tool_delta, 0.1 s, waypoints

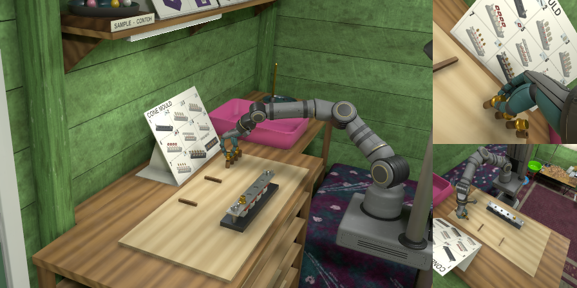R 88 776 1741, 1 100 0, -90 1 44, 12, tips 12 25 104, 18 49 106, 3 51 106. Base. Camera 854, 2 39 92, 100 -5 0

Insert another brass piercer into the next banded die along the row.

R527479440499501501488t502509498i499494498m500497498 B500499500
